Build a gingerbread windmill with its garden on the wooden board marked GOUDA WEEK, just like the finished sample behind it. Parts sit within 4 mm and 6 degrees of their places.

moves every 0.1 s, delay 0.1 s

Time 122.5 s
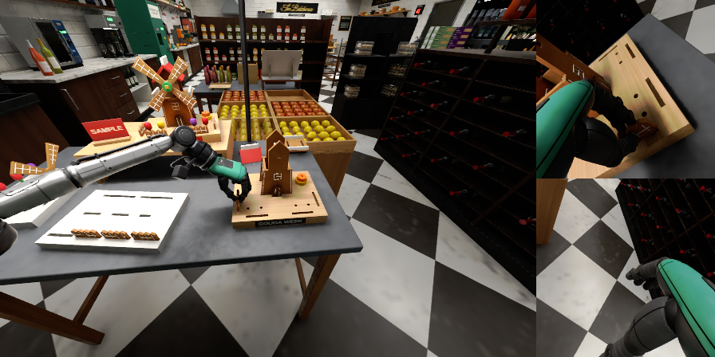C539 R620539288501600501557499582096t515488623i521606624m504606625r487607622l472604602e616520188 L481596347509600500401509492003t515464623i524446625m506447625r490457556l478459551e405548279 E496530

L500505500
L500504500
hold
L500500500
hold
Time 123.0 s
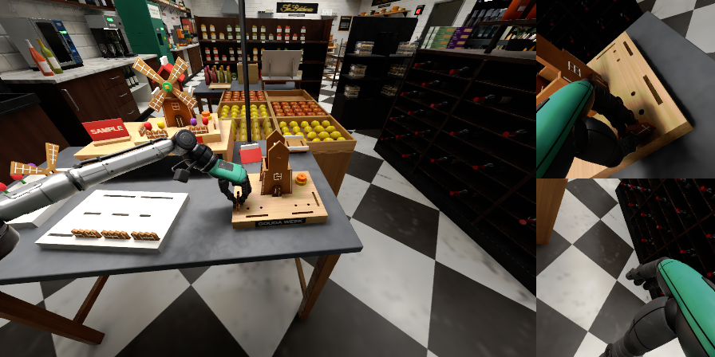C539 R620539288501600501557499582096t515488623i521606624m504606625r487607622l472604602e616520188 L480598347509600500401509492002t515464623i524446625m506447625r490457556l478459551e405548279 E496530

L500500500
Lt500491498m499507497
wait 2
Lt500494498i499503499m500504498
Lt500499500i500501500m500501500
Lt500501500i500499500m500499500
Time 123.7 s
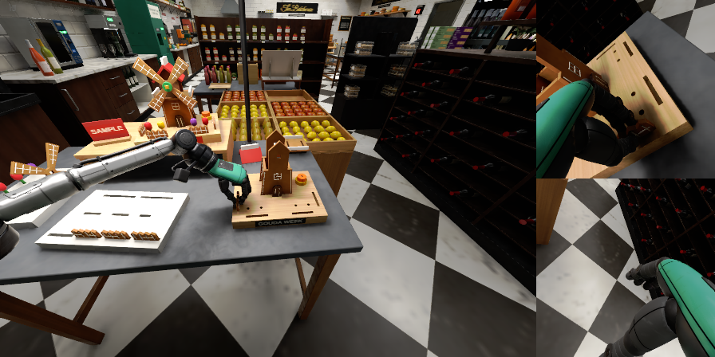C539 R620539288500600501557499582096t515488623i521606624m504606625r487607622l472604602e616520188 L480598347509600500401509492004t514465624i524446625m506447626r490457556l478459551e405548279 E496530

Lt500501500i500498500m500498500
Lt500502500i500497500m500498500
Lt500502500i500497500m500497500
Lt500504500i500497500m500497500
Lt500502500i500495500m500494500r500500503l501502502
Lt501500500r500501504l501502505
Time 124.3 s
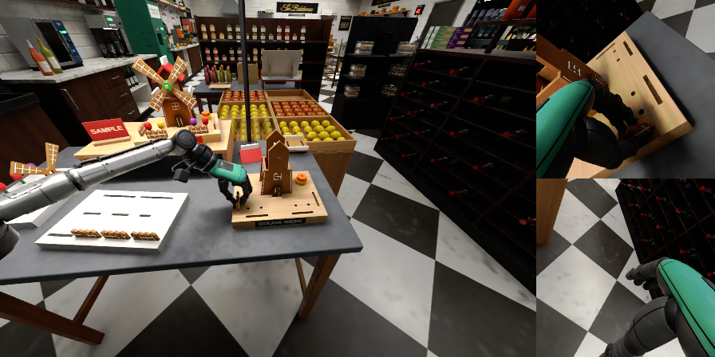C539 R620539288500600501557499582096t515488623i521606624m504606625r487607622l472604602e616520188 L480598347509600500401509492012t514469624i524442625m506442626r490457556l478459551e405548279 E496530

Lm501496500r500504505l500502505
Lr500502505
Lr500499504l500500502
Lr500499503l501500502
Lr500500502
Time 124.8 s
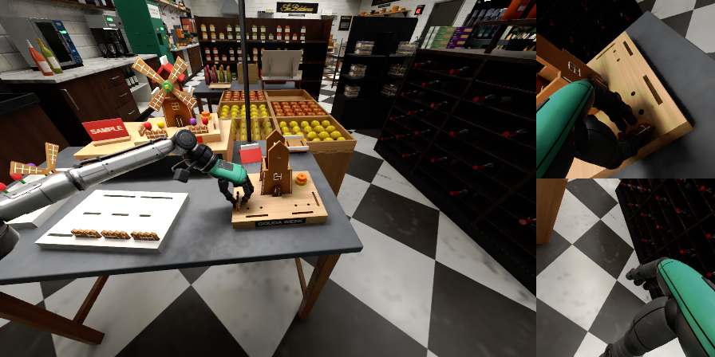C539 R620539288500600501557499582096t515488623i521606624m504606625r487607622l472604602e616520188 L480598347509600500401509492016t515468624i524438625m507437626r490459563l478461557e405548279 E496530

Ll500500502
L500496500t500505500i500495500m500496500r500501501
L500487500t500506500i500494500m500494500
L497478499500498500500i500495500
L491473497500495501500
L482473493500491501500t500501500i500499500
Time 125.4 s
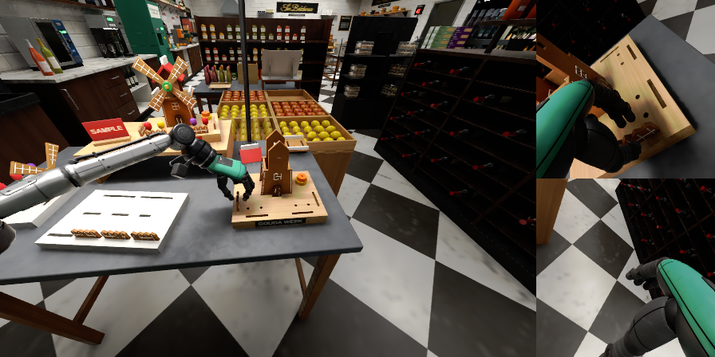C539 R620539288500600501557499582096t515488623i521606624m504606625r487607622l472604602e616520188 L480593346509600500401509491026t515474624i524433625m507432626r490460566l478461559e404547279 E496530

L468478488500487501500
L456483484500482501500e462487464
L446488481499477501500e459488454
L442492480499474501500e462490449
L440496480499473501500e467493446
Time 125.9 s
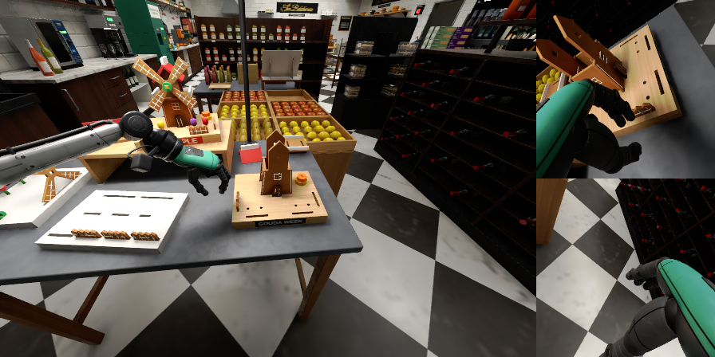C539 R620539288500600501557499582096t515488623i521606624m504606625r487607622l472604602e616520188 L462583340507600502407507464028t515474624i524432625m507431626r490460566l478461559e388540264 E496530

L440497481499472501500e474494447
L440499481498471501500e480495448
L440499481498471501500
L440502481498471501500
L440505482498472501500
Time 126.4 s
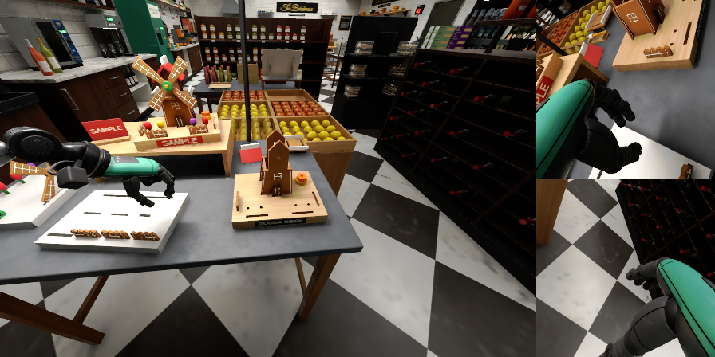C539 R620539288500600501557499582096t515488623i521606624m504606625r487607622l472604602e616520188 L430581330504600503437505422028t515474624i524432625m507431626r490460566l478461559e375537236 E496530

L440508484498474501500
L442511486498477501500
L446514488499480501500
L452514491499483501500
L460513493499486501500
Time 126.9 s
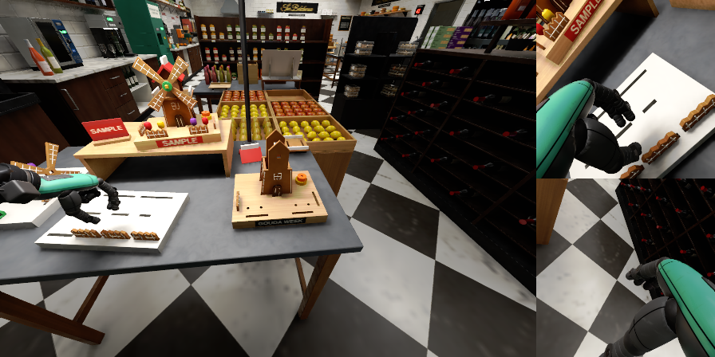C539 R620539288500600501557499582096t515488623i521606624m504606625r487607622l472604602e616520188 L402585322502600502474502403028t515474624i524432625m507431626r490460566l478461559e374537216 E496530

L469512495499490501500
L478511496499493500500
L487508498500495500500
L494504499
hold
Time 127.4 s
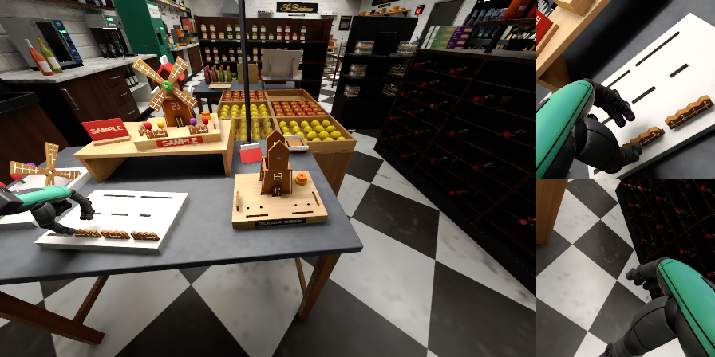C539 R620539288500600501557499582096t515488623i521606624m504606625r487607622l472604602e616520188 L385592319502600501495501400028t515474624i524432625m507431626r490460566l478461559e374536211 E496530

hold
hold
L500507500499500501500t500496500i500504500m500505500
L500515500498500501500i500505500m500506500
L500518500t500496500i500505500m500506499
L500515501t500496500i500505500m500506499
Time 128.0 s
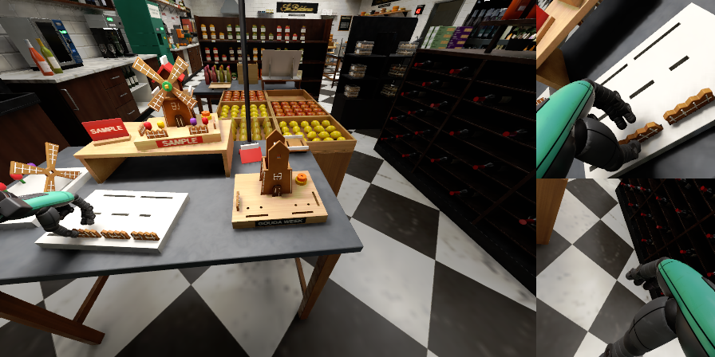C539 R620539288500600501557499582096t515488623i521606624m504606625r487607622l472604602e616520188 L384596319501600500496500400020t515471624i524436625m507436626r490460566l478461559e374536212 E496530

L501509500i500505500m500505500
Lt500497500i500505500m500504500
Lt500496500i500505500m500505500
Lt500496500i500505500m500505500
Lt500496500i500505500m500505500
